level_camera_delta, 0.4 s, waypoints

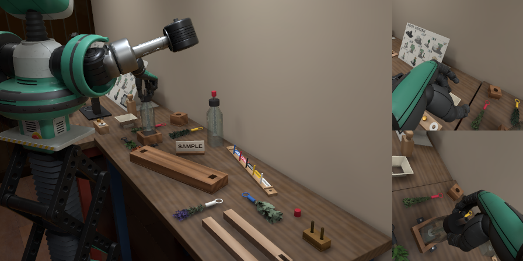R -240 515 1671, 0 100 -1, 43 1 90, 37, tips 14 19 124, 24 72 125, 6 72 125, -10 41 61, -21 40 55. L -440 419 1805, 71 70 -4, -16 11 -98, 32, tips 15 -14 124, 15 -79 126, 7 -43 74, -10 -40 66, -21 -39 59. Base. Camera 724, -2 38 93, 100 4 0

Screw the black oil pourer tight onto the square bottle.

R500499501500520500483t506544483i497477493m499480492r500501496l500501498 L500500500500500500499t500500500i500499500m500500500l500500500 B500500500
